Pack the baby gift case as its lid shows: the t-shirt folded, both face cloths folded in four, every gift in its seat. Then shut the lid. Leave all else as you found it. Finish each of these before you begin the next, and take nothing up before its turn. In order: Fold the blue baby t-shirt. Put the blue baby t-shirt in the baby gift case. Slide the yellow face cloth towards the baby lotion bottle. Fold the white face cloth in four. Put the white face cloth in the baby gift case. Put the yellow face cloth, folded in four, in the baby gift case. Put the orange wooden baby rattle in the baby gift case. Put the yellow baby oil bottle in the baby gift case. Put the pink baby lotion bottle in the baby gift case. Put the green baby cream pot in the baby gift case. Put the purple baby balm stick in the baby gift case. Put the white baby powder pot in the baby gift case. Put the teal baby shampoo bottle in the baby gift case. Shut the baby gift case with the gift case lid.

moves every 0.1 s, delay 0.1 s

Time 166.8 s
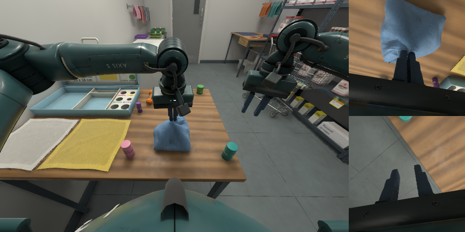C542 R567560329495600499409496541028e623525281 L502569327500598519400501494003e427517310 E500542

L501517474502501501500
L501518475503502501500
L501519475503502500500
L501519476502502500500
L500520477502502501500
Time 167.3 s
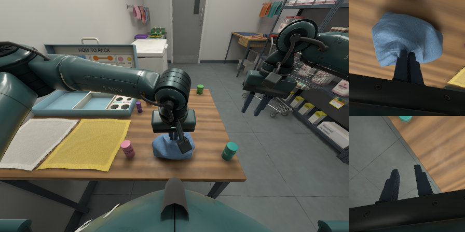C542 R567560330495600499409496541028e623525281 L503578313500597524400501497003e428519311 E500542

L500521477e509505503
L499522478502501500500e508506503
L499520481502502500500e507506503
L499517484
L499512488
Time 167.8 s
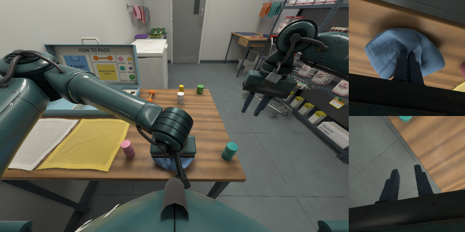C542 R567560330495600499409496541028e623525281 L502589302500596527400500500003e432522312 E500542

L500508492500501500500
hold
L500501499
hold
hold
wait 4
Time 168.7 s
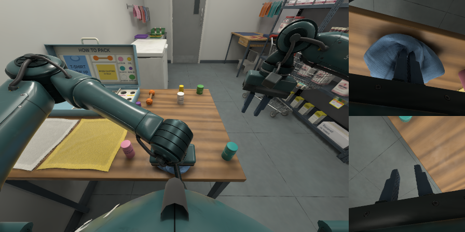C542 R567560329495600499409496541028e623525281 L502592299500596527400500501003e434524313 E500542

L500497501
L500493502
L500487505499500500500
L500482507498500500500
L500477509497500500500
L500474510497500501500
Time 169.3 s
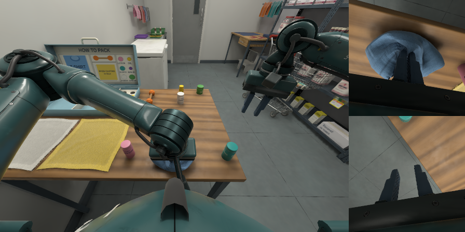C542 R567560329495600499409496541028e623525281 L502587301500597526400500500003e432521312 E500542

L500473511498500501500
L500473511498500500500
L500473513
L500473514
L500474515
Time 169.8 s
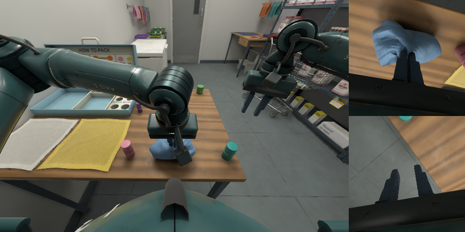C542 R567560329495600499409496541028e623525281 L502572307500598522400500500003e428515310 E500542

L500474515501500500500
L500474516
L500474516502500500500
L500475516
L500475516
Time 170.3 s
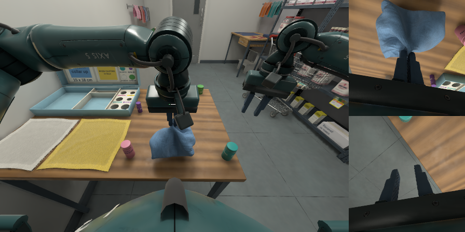C542 R567560329495600499409496541028e623525281 L502558315500597523400500500003e427510308 E500542

L500474516501500500500
L500474515502500500500
L500477514
L500481512501500500500
L500487508
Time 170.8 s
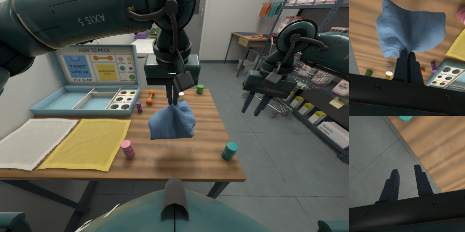C542 R567560330495600499409496541028e623525281 L502545324500597525400500500003e428505306 E500542

L500492505501500500500
L500496503
L500498501
hold
hold
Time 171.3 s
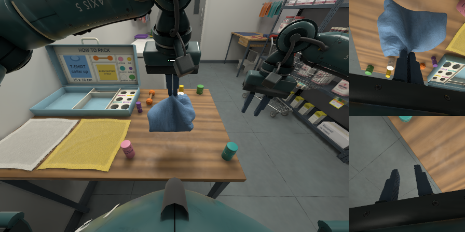C542 R567560329495600499409496541028e623525281 L502541326500597526400500500003e429503306 E500542

hold
hold
hold
B498500500
B491500500
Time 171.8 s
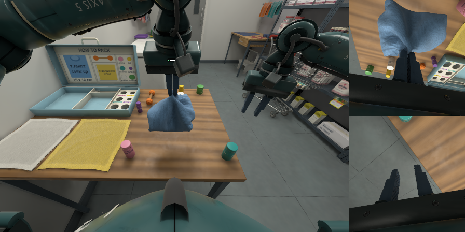C542 R567560329495600499409496541028e623525281 L502541326500597526400500500003e429503306 E500542

B477500500
B462501499
B450501499
B445501499
B446501499
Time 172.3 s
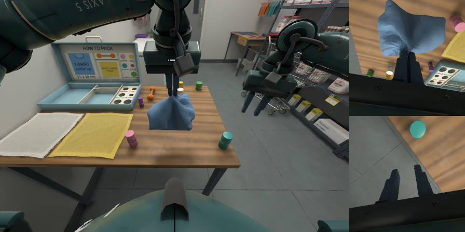C542 R567560329495600499409496541028e623525281 L502541326500597526400500500003e429503306 E500542

B452501499
B462501499
B478501500
hold
hold
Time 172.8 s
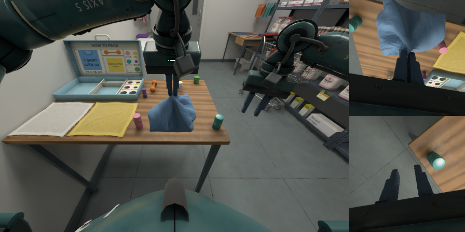C542 R567560330495600499409496541028e623525282 L502540326500596527400500500003e429503306 E500542

hold
hold
hold
hold
hold
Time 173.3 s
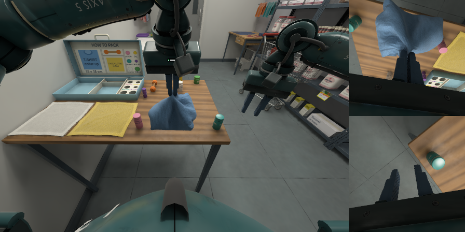C542 R567560330495600499409496541028e623525281 L502541326500597526400500500003e429503306 E500542

hold
hold
L500501504
L500501509
L500503516501500500500
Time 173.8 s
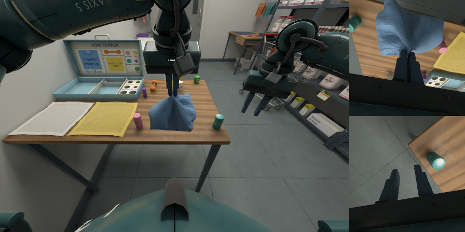C542 R567560330495600499409496541028e623525281 L502541327500597526400500500003e429504306 E500542

L500504523
L500504529501500500500
L500505533502500500500
L500505535
L500505535502500500500
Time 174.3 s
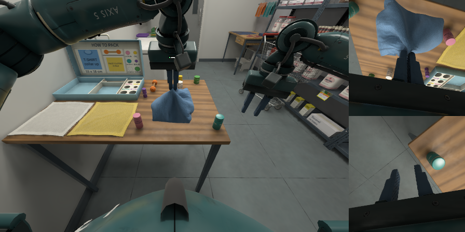C542 R567560329495600499409496541028e623525281 L502543340500596528400500500003e431506307 E500542

L500506534502500500500
L500507532502500500500
L500509530
L500512527501500500500
L500515524
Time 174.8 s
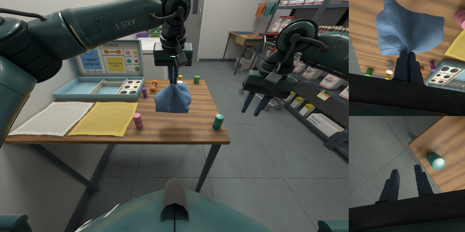C542 R567560329495600499409496541028e623525281 L503547358500595530400500500003e436510310 E500542

L500516521501500500500
L500516516
L500516510
L500516504
L500515499
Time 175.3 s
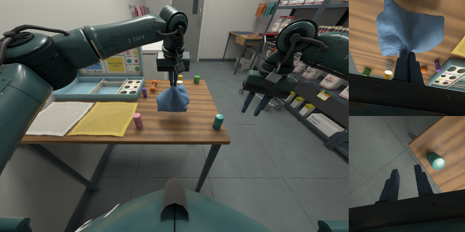C542 R567560329495600499409496541028e623525281 L503555367500595531400500500003e439515312 E500542

L500515493
L500514490
L500513487
L500512485
L500512483
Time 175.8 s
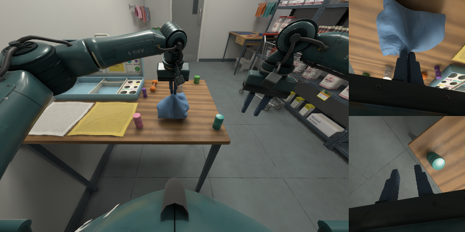C542 R567560329495600499409496541028e623525281 L503563364500595531400500500003e436518312 E500542

L500512483
L500513483
L500513484
L500513484
L500513484
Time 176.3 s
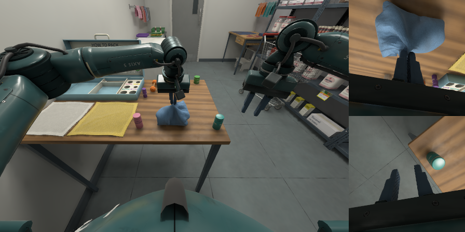C542 R567560329495600499409496541028e623525281 L503570355500595531400500500003e432521312 E500542

L501514484
L500514484
L500514484
L500514485
L500514485
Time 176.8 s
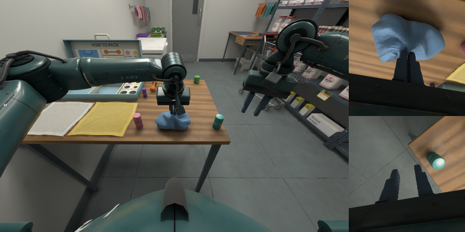C542 R567560329495600499409496541028e623525281 L503577346500595531400500499003e429523312 E500542

L500514485
L500514485
L501514485
L500514485
L500514486
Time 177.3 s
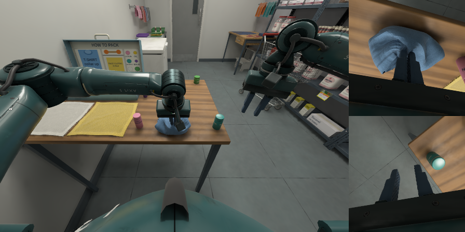C542 R567560329495600499409496541028e623525281 L503584338500595531400500499003e428527312 E500542

L500513487
L500513487
L500512488
L500510490
L500507493
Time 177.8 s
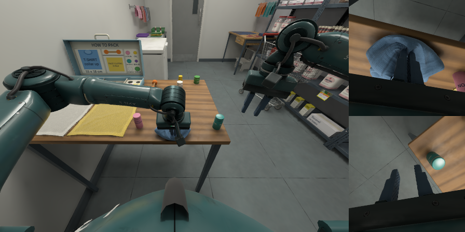C542 R567560329495600499409496541028e623525281 L503592331500595531400500499003e428530313 E500542

L500504495
hold
L500501499
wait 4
L500500501
hold
